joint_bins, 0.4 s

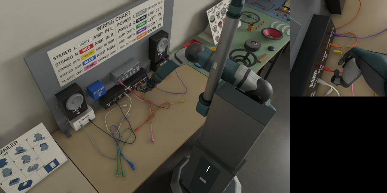R joints -101 72 79 3 126, -91 657 72, -61 57 -55, 66 -2 -75, 10, tips 18 29 106, 17 65 108, 7 44 74. Torso joints 803. Base. Camera -821 -156 1326, 45 46 -77, 71 -70 0

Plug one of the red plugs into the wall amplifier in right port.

125 149 90 145 128 29 128 128 128 128 128 128 128 128 128 128 128 128 128
